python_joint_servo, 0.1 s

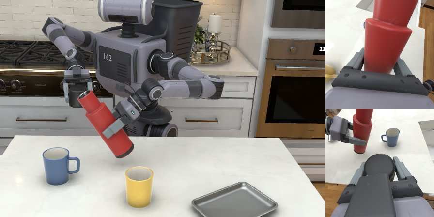R joints 116 -3 -110 82 -107 24 -126, 502 203 187, 47 72 -51, 84 -55 0, 77. L joints 76 79 -66 95 -78 49 -23, 548 410 144, 69 -37 -62, -52 -85 -7, 76. Torso joints 371. Camera 1319 1338 722, -70 -61 -38, -67 74 4
right.servo_j([2.016, -0.056, -1.913, 1.424, -1.866, 0.413, -2.197])
right.gripper.move(0.077)
left.servo_j([1.320, 1.381, -1.160, 1.650, -1.361, 0.861, -0.404])
left.gripper.move(0.076)
torso.move(0.371)

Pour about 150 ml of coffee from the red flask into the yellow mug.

right.servo_j([1.891, -0.098, -1.925, 1.411, -2.130, 0.425, -2.018])
right.gripper.move(0.067)
left.servo_j([1.343, 1.412, -1.159, 1.622, -1.492, 0.947, -0.317])
left.gripper.move(0.067)
